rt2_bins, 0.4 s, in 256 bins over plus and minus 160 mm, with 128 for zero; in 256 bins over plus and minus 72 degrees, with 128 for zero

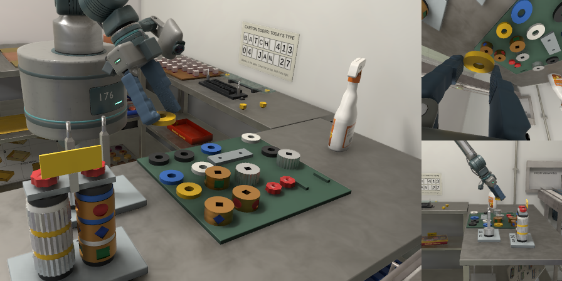R 627 -264 215, 59 12 -80, -8 99 9, 53. Camera 1083 -844 477, -48 78 -41, 83 55 7

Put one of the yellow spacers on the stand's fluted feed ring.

0 78 72 144 128 128 111 138
